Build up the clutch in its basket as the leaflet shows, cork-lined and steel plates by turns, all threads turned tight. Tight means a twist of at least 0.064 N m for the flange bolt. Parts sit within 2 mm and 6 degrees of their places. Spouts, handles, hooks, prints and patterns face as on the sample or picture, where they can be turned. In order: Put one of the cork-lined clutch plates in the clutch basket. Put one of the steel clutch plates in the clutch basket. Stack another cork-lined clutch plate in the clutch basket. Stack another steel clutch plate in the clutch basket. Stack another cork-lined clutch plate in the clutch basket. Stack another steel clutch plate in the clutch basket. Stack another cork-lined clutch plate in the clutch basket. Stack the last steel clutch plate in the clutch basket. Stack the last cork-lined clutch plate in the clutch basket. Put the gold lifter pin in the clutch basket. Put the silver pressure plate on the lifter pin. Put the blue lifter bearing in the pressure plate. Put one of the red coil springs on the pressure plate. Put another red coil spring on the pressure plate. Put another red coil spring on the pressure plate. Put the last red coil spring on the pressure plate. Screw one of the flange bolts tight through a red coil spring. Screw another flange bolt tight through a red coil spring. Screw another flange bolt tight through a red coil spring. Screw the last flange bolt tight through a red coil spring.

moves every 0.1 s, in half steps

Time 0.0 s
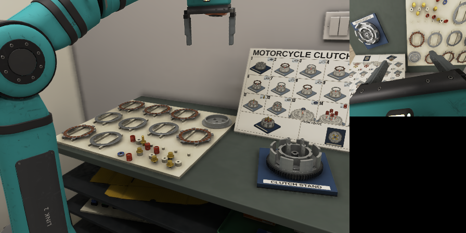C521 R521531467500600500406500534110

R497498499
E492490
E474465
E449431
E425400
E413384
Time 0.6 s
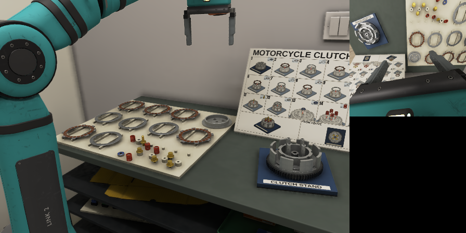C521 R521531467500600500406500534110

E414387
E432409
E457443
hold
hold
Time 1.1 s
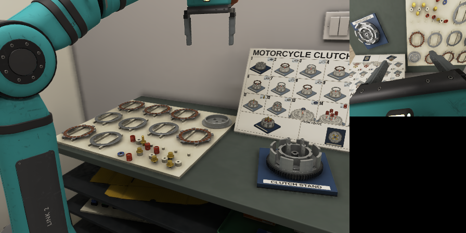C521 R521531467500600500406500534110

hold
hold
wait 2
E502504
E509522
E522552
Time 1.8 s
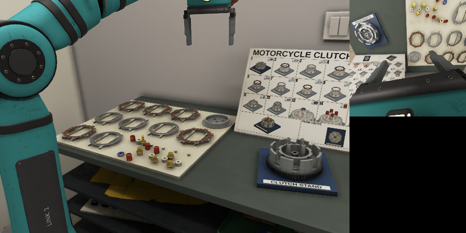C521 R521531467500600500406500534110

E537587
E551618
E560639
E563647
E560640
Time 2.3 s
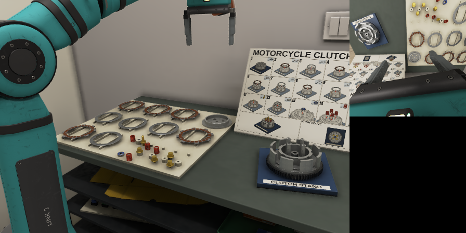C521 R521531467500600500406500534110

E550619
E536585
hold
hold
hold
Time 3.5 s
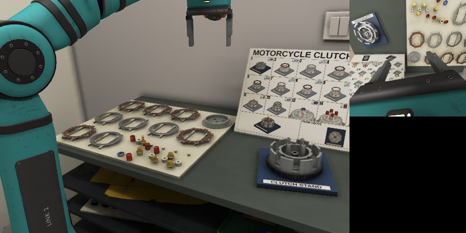C521 R521533467500600500405500532085

R488570508500458500468
R486582510500452500500
R484588510500450500500
R483588509502450500500
R483590510502448500500
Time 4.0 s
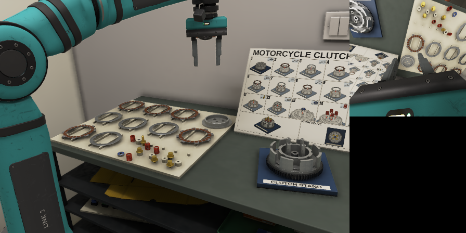C521 R519548469500600500400500503053

R484590510502448500500
R484590511500448500500
R485590512500448500500
R484588511500448500500
R485588511500448500500
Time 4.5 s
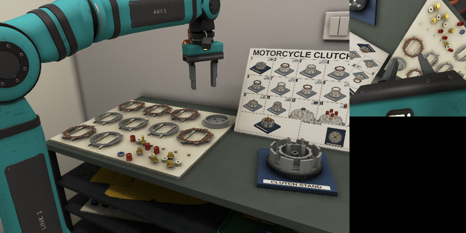C521 R516565471500600500405500469053

R484588510500448500500
R485588511500448500500
R484590510500448500500
R484590512502448501500
R485590512503448499500
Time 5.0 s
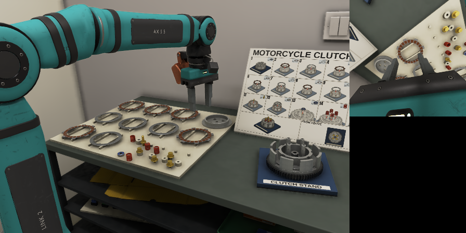C521 R513583474500600499421499438053

R481586515503450500500
R477578520501452499500
R473562521500458500500
R474544519500468500500
R482524513500480500500
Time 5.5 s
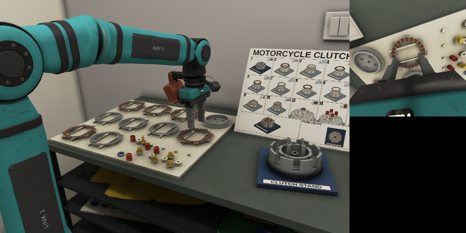C521 R510597477500600500443500418053

hold
hold
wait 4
R498496497
hold
hold
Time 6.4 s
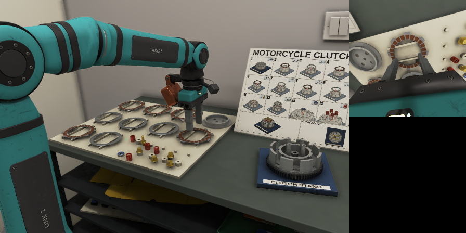C521 R508599478500600500447500415053

R498506497
R499518498
R498530497
R498536497
R498536497
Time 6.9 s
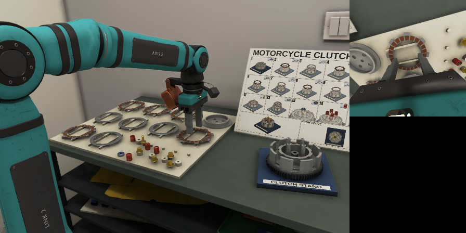C521 R508602478500600500447500415053

R498532497
R499522498
R499512498500500500515
hold
hold
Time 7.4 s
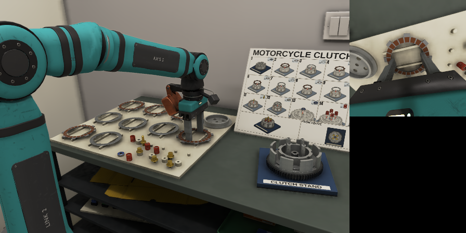C521 R508607478500600500447500415066

hold
R499496498
R499484498
R499468498
R497458499
R497456499
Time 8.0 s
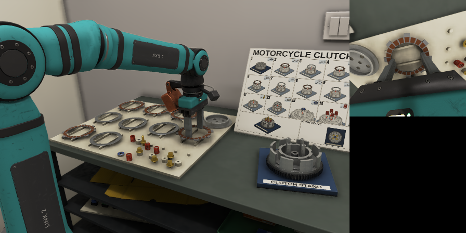C521 R508603478500600500447500415066

R497466499
hold
hold
hold
hold
R508484490500496500500
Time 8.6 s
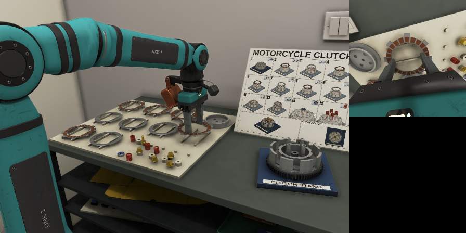C521 R508600478500600500447500415066

R520470480500494500500
R544448461500488500500
R567434440500482500500
R588432422500478500500
R603440410500476500500
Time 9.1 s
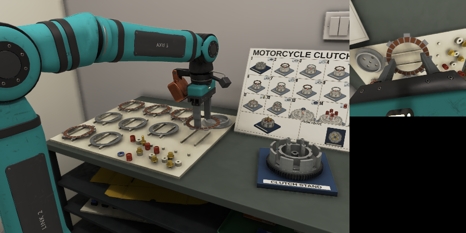C521 R517591471500600500454500411066

R613456400500476500500
R619470396499474498500
R621480394499474498500
R621486393499474498500
R621488394499474498500
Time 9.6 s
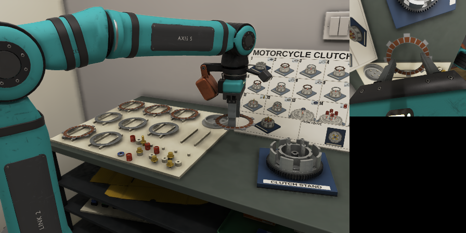C521 R539585452499600501469500405066

R621488393499474498500
R623486394499474498500
R620488394498476499500
R610492403498478498500
R595496416498480498500
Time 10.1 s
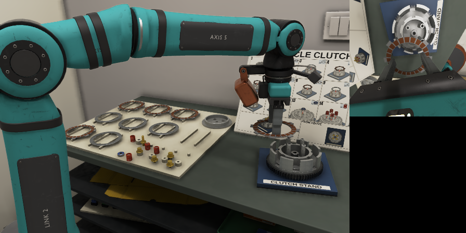C521 R562583433500600501485501401066

R566508439
R540516463
R518518482
hold
hold
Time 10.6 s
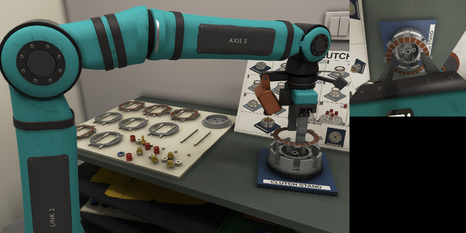C521 R571586425500600500491500400066

hold
hold
hold
R498502498
R498506498
R498510498
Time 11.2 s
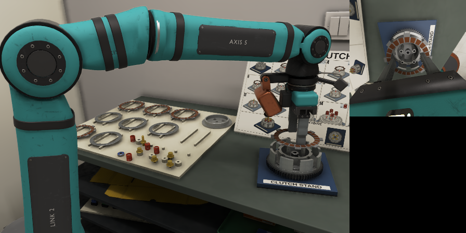C521 R571587425500600500491500400066

R498510498
R498512498
R498512498
R498514498
R498514498
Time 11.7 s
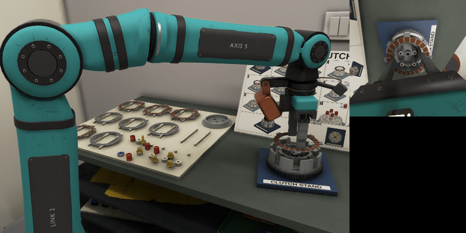C521 R571590425500600500491500400066

R498514498
R498512498
R498512498
R498512498
R498514498
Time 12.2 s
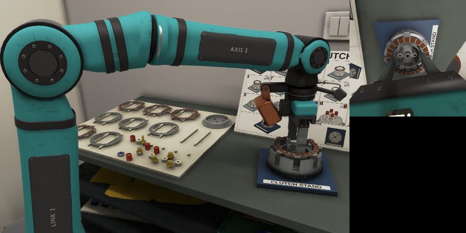C521 R571593425500600500491500400066

R496514498
R496512500
R496510500
R498506500
hold
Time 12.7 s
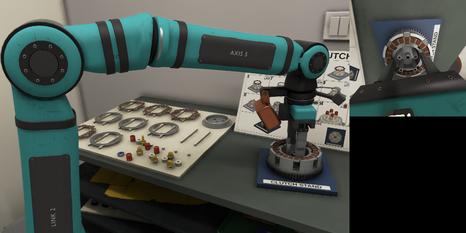C521 R571595425500600500491500400066

hold
R498498498500498500492
hold
R498498498500500500500
hold
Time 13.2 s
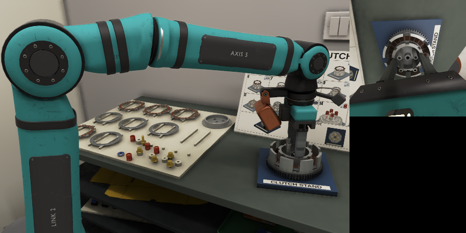C521 R571595425500600500491500400058

R498496500
hold
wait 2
R498494500
R498482500
R496464500
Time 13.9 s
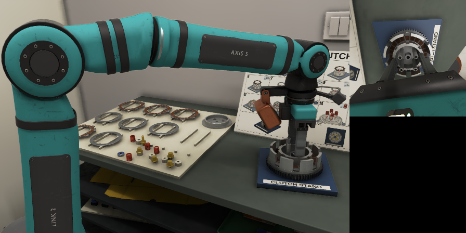C521 R571594425500600500491500400058

R490440503
R481426512500502500500
R455438532500506500500
R429462555500510500495
R403488576500514500500
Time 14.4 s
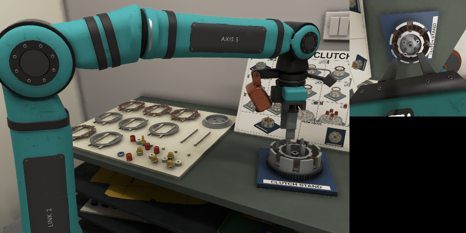C521 R565584430500600500488500401053

R389504587500516500500
R381510592500518500500
R377512596502520500500
R377514595502520500500
R377514597502520500500
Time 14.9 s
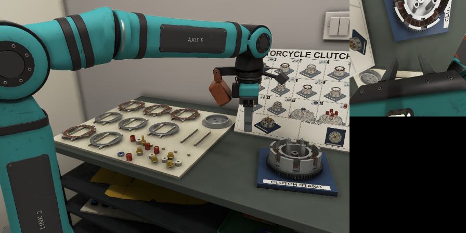C521 R543587448501600500476500403053

R377514597502518500500
R376514597501518502500
R376514596501518502500
R377516595501520502500
R377514597503520501500
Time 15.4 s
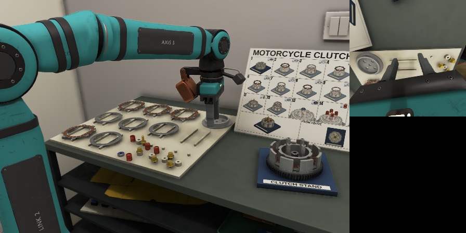C521 R520590466500600499464499407053

R376514597503520501500
R377514597503518501500
R376516597503518501500
R377518596500518500500
R379522595501518502500
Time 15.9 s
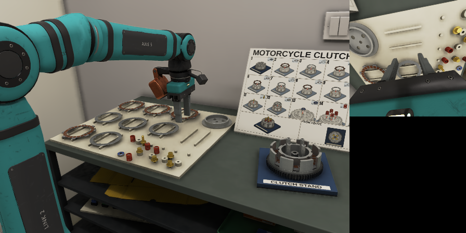C521 R497593484501600499453500412053

R391534586501518502500
R408542574503516501500
R433544553503512501500
R455538534501508502500
R474524519
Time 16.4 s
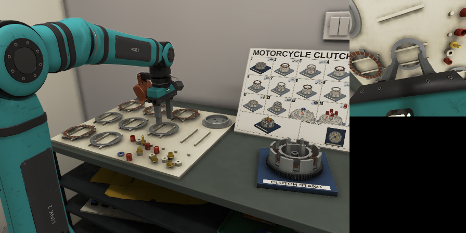C521 R483601496500600500445500416053

hold
hold
hold
hold
R499506498
R501512497
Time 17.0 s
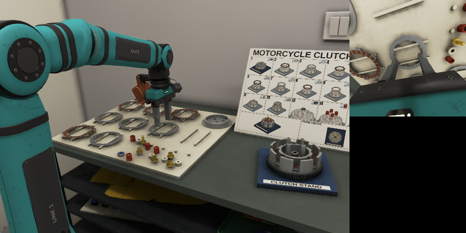C521 R482602497500600500445500417053

R501520497
R501524497
R501524497
R499522496
R501514497
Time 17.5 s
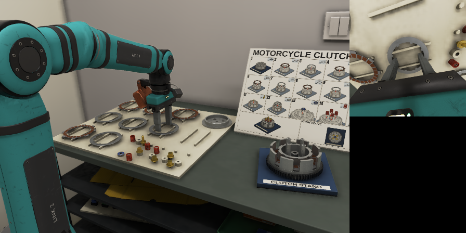C521 R482607497500600500445500417053

R499508498502500499514
hold
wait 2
R499496498
R499484498
R499470498
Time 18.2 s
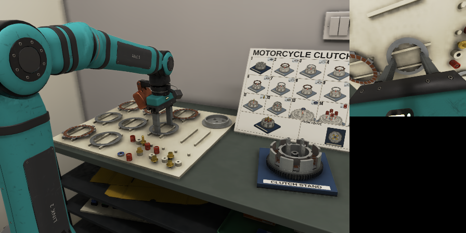C521 R482607497500600500445500417064

R499458498
R499458498
R499468498
hold
hold
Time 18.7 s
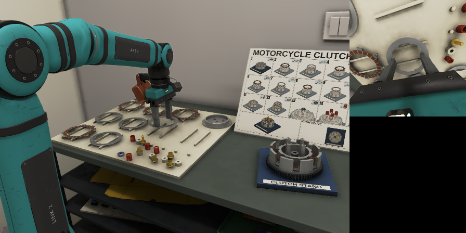C521 R482601497500600500445500417064

hold
hold
R508488490500502500500
R521474481
R546454460
R569440442500502500500
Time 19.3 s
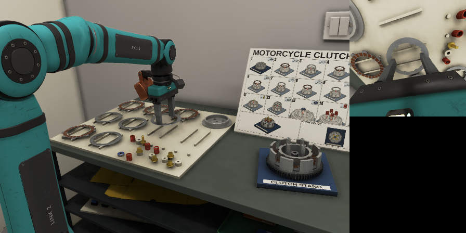C521 R485597494500600500444500417064

R591440424
R605446412500504500500
R615460405
R618472400499504498500
R620482400
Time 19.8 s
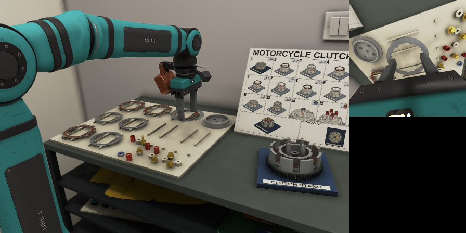C521 R506588478499600501443500418064

R621488398499504498500
R622490399
R622490399499504498500
R621490398
R621490398
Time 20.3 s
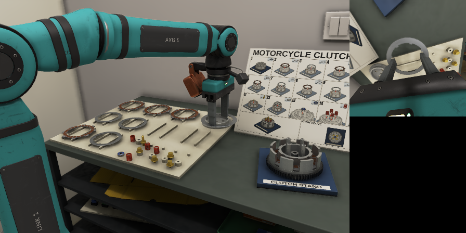C521 R529587459500600501441501419064

R620492397499504498500
R623492397
R623490397
R623492398497504500500
R621490398
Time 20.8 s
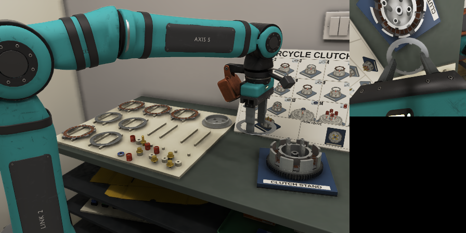C521 R552585440499600501439500421064

R618492401
R606496411499502498500
R588504424
R561514448
R534522469499502498500
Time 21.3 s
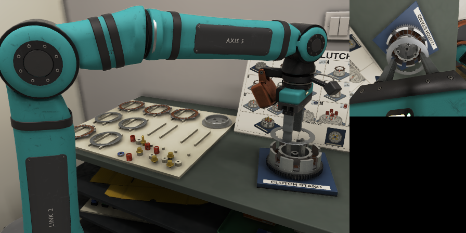C521 R570586426499600500438500421064

R515518486
hold
hold
hold
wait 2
R499500498
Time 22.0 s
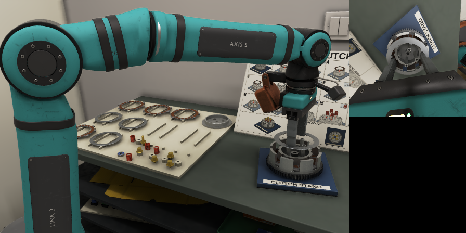C521 R571588425500600500438500422064

R499504498
R499508498
R496510498
R496512498
R497512500
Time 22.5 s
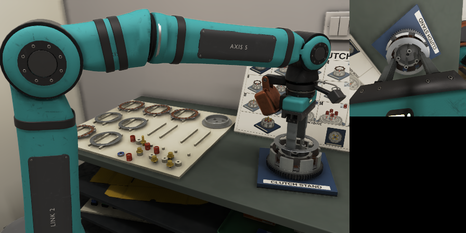C521 R571590425500600500438500422064

R497512500
R499512498
R499512498
R499512498
R497512500
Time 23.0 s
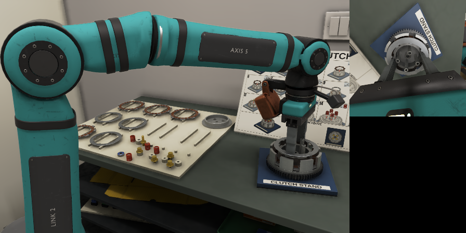C521 R571593425500600500438500422064

R497512500
R497510500
R497508500
hold
R499502498
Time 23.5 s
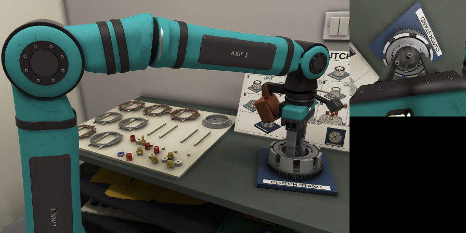C521 R571595425500600500438500422064

hold
R498498497500500500495
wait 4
R497498500
hold
hold
hold
R497482500
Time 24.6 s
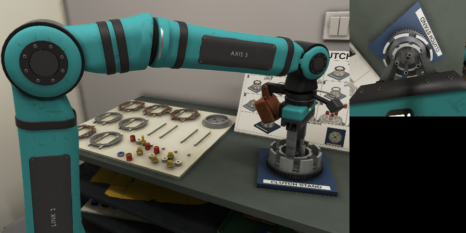C521 R571595425500600500438500422059

R497464500
R494438505
R486424514
R466436540
R444458568500498500495
